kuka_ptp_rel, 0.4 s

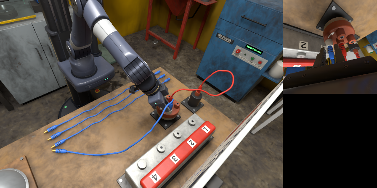R joints 2 39 65 33 57 -66, 667 85 130, 37 45 -82, -77 64 0, 26. Torso joints 391. Base. Camera 886 -295 661, -47 48 -74, 66 75 7

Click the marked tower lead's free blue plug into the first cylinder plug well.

PTP_REL {A1 3.14, A2 -6.57, A3 8.89, A4 0.69, A5 -1.51, A6 -4.40}
